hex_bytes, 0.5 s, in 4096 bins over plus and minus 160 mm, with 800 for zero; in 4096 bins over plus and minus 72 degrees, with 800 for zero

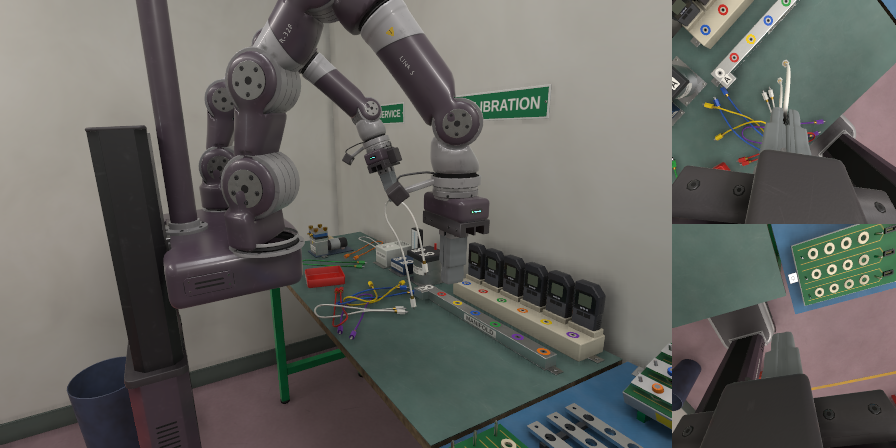R 167 231 554, 0 100 0, 33 0 -95, 0. L 143 187 988, 29 94 -18, -51 0 -86, 4. Base. Camera 533, -1 25 97, 100 5 0

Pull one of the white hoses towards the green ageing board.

801804802800800800FFF8C086981C8098027F7FCD800800800
